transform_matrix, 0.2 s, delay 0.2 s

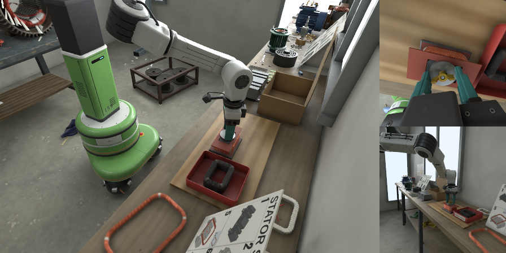R 817 -188 89, 0 0 -100, 41 -91 0, 48. Base. Camera 968 -796 636, -34 67 -65, 89 47 1
matrix: 0.912 0.411 0.004 0.817 0.411 -0.912 0.002 -0.188 0.005 0.000 -1.000 0.089; gripper: 0.048
base: 0.000 0.000 0.000

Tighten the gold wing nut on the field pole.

matrix: 0.235 0.972 0.002 0.817 0.972 -0.235 0.005 -0.189 0.005 0.000 -1.000 0.089; gripper: 0.008
